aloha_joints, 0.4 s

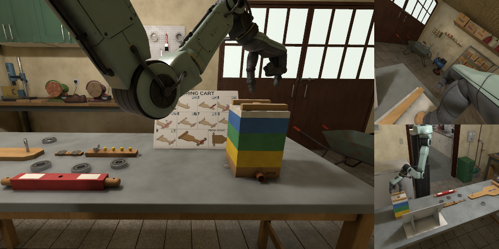R joints 47 27 106 -24 -89 24, 463 -529 309, 4 -21 -98, 16 -96 21, 52, tips 20 4 149, 20 98 150, 8 53 89, -13 48 80. Torso joints 772. Camera -98 -208 325, 96 -9 -26, -9 -100 1
[0.828, 0.476, 1.847, -0.425, -1.552, 0.415, 0.45, 0.020, 0.004, 0.149, 0.020, 0.098, 0.150, 0.008, 0.053, 0.089, -0.013, 0.048, 0.080, 0.772]

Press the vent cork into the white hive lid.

[0.814, 0.489, 1.903, -0.458, -1.563, 0.394, 0.37, 0.019, 0.013, 0.148, 0.020, 0.098, 0.150, 0.008, 0.053, 0.089, -0.013, 0.048, 0.079, 0.772]
